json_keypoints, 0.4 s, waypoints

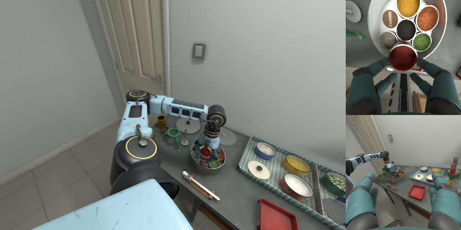R 360 -199 1148, 34 93 -15, 89 -37 -26, 112, tips 19 -66 131, 19 66 131, -19 66 131, -19 -66 131. L 354 318 925, -8 -5 -100, 60 -80 -1, 50, tips 18 32 131, 19 -34 131, -19 -22 130, -19 23 130. Base. Head 66 36. Camera 87 80 1401, 32 74 -59, 92 -40 0
{"right": {"points": [318.6, -309.9, 1165.4, 301.1, -174.2, 1164.9, 418.5, -223.0, 1130.7], "thumb": [18.6, -65.9, 131.1], "index": [18.6, 65.7, 131.2], "middle": [-18.6, 65.7, 131.2], "ring": [-18.6, -65.7, 131.2]}, "left": {"points": [363.6, 324.9, 1044.5, 374.5, 290.6, 924.8, 332.7, 346.4, 925.3], "thumb": [18.3, 31.9, 131.1], "index": [18.6, -34.0, 131.5], "middle": [-18.6, -21.9, 129.6], "ring": [-18.6, 23.2, 129.7]}, "base": [0.0, 0.0, 0.000], "head": [1.158, 0.632]}

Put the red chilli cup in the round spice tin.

{"right": {"points": [318.5, -309.5, 1165.5, 301.0, -173.7, 1165.0, 418.4, -222.6, 1130.8]}, "left": {"points": [360.0, 316.3, 1042.4, 365.3, 287.6, 923.0, 333.9, 331.0, 923.2], "thumb": [18.3, 19.1, 127.9], "index": [17.6, -12.8, 126.4], "middle": [-18.6, -13.1, 126.8], "ring": [-18.6, 13.3, 127.0]}, "head": [1.156, 0.632]}
